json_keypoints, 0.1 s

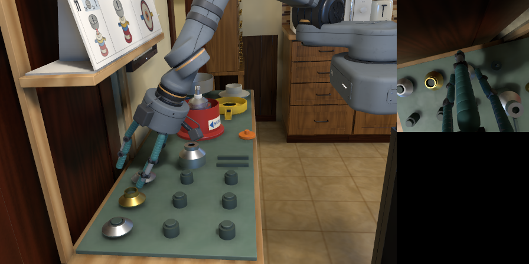R 635 204 37, 47 0 -88, 44 -87 24, 68. Camera 374 932 434, 14 -92 -38, -99 -12 -6
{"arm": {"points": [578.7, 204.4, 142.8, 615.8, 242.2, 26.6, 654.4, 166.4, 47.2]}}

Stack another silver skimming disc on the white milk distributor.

{"arm": {"points": [578.8, 204.4, 144.8, 618.5, 237.1, 30.0, 651.8, 171.5, 47.8]}}
